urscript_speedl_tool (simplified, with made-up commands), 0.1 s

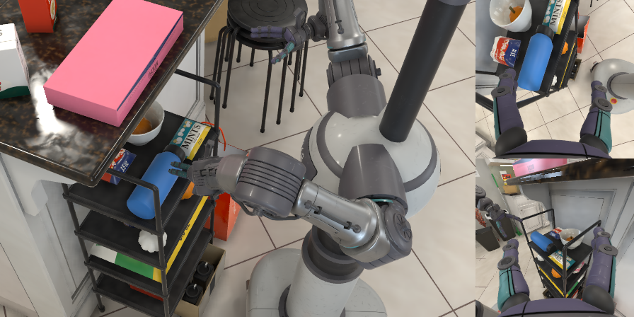R 113 883 995, -90 7 -44, -44 -1 90, 83, tips 0 -50 96, 8 49 97, -8 49 97. L -28 984 708, -18 80 57, 94 31 -13, 83, tips 0 50 96, 8 -49 97, -8 -49 97. Camera 1812, 5 79 61, 100 -6 0

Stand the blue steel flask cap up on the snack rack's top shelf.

right: speedl(in_tool([0.000, 0.000, 0.000, 0.00, 0.00, 0.00]), a=5)
right: rq_move(0)
right: set_thumb([0.000, 0.000, 0.000])
right: set_index([0.000, 0.000, 0.000])
right: set_middle([0.000, 0.000, 0.000])
left: speedl(in_tool([0.037, -0.068, 0.145, 0.06, -0.63, 0.27]), a=5)
left: rq_move(0)
left: set_thumb([0.000, 0.000, 0.000])
left: set_index([0.000, 0.000, 0.000])
left: set_middle([0.000, 0.000, 0.000])
